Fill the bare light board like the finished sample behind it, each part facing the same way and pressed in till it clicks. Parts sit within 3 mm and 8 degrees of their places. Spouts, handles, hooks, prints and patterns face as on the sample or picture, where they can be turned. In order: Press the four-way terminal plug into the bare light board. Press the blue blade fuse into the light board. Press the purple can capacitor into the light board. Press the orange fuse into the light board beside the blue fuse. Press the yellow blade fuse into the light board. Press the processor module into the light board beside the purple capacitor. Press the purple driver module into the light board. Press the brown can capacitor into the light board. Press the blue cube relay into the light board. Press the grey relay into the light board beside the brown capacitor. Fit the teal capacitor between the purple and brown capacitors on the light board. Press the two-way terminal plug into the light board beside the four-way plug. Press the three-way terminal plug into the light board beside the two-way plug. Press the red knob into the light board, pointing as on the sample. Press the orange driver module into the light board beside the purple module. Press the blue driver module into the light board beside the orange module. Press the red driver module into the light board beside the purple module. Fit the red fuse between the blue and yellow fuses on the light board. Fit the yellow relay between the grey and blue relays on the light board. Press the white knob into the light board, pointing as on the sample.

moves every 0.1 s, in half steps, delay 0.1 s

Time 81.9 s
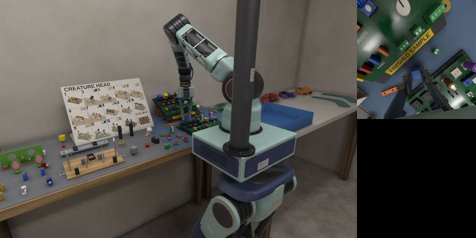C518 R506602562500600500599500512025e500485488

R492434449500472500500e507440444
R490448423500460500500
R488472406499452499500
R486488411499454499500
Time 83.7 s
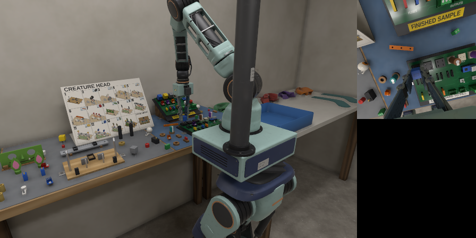C518 R503594535500600499582501557025e505466469

R500520500
R500522500
R500524500
R499530499e487516510
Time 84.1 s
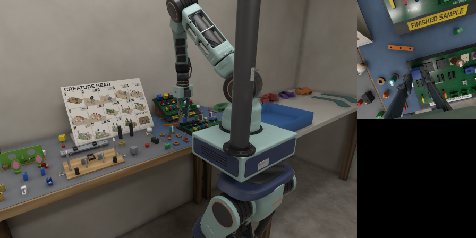C518 R503597535499600500582501557025e504467470

R499534499e486520511
R499536499e488518514
Re491514511
hold
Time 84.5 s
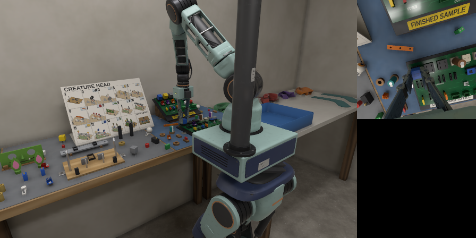C518 R503598535499600500582501557025e503469471

hold
R499514499
R499502499
R499498499
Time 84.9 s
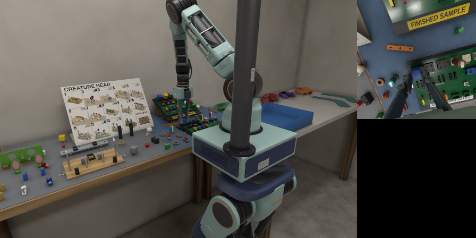C518 R503598535499600499582501557025e504468471

hold
hold
R500498500500500500515
hold
hold
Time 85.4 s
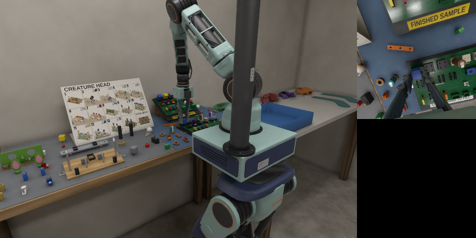C518 R503598535499600500582501557027e504468471

hold
R500500500
hold
R500492500
R500476500
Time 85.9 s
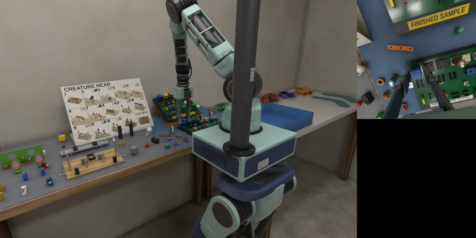C518 R502597535499600500582501557040e504468470

R500450497
R497426494500498500500
R482430476499492499500
R461458448499486499500e509474446
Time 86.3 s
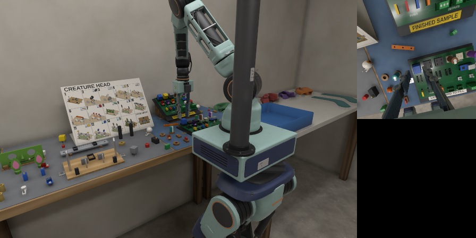C518 R502587534499600500582501558040e507463465

R441484421500480500500e504478438
R425496402500474500500
R419500392500472500500
R417502391500470500500
